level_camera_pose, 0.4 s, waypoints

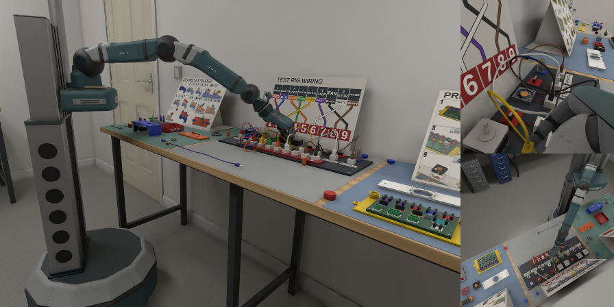R 241 243 1105, 37 84 41, 69 5 -72, 4, tips 15 33 124, 16 60 126, 6 45 63. Base. Camera 297, 1 27 96, 100 -3 0
R560561526537584541569505428004t500500500i500500500m500500500 B500500500

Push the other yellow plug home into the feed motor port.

R560563526536584541569506428000t501508497i501490497
